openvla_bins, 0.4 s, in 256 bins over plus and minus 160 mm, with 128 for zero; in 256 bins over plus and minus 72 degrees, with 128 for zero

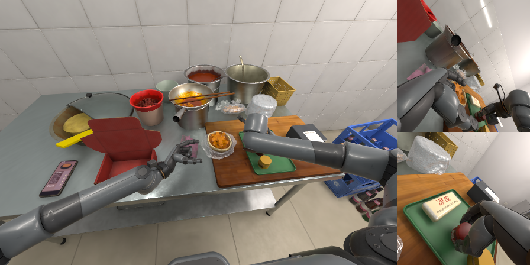R 292 66 710, -1 69 73, 93 -27 26, 37, tips 16 21 123, 26 72 124, 6 77 124, -14 43 56. L -7 76 602, 99 -9 8, 12 63 -77, 53, tips 16 1 123, 28 -93 125, 6 -43 74, -13 -40 66. Base. Head -8 46. Camera 628, 0 -69 -72

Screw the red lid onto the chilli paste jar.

127 130 129 128 180 183 57 128 132 127 127 126 127 128 127 128 128 128 128 128 128 128 128 128 128 140 128 128 128 128 128 128 128 128 128 128 128 128 128 128 128 128 128
